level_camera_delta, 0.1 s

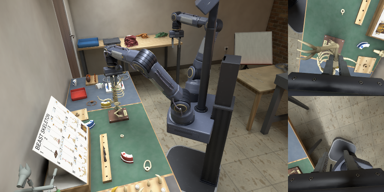R 239 454 1540, 0 100 1, 100 0 1, 40. L -218 560 1101, -4 100 -3, -91 -5 -41, 13. Base. Camera 849, -2 51 86, 100 5 0

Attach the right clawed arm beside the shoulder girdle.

R500500500500500500500 L500501499500500500487 B500500500
